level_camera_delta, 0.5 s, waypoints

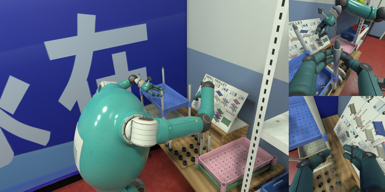R 323 737 1242, 2 73 68, 100 -5 3, 31, tips 0 -25 145, 12 24 147, -12 24 147. L 50 677 1252, 82 36 -46, -49 0 -87, 13, tips 0 15 145, 12 -14 146, -12 -15 146. Base. Camera 1660, -5 48 88, 99 10 0

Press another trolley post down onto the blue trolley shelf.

R500500500500500500499t500500500i500500500m500500500 L500513500500500500487t500489496i500508497m500509497 B500500500
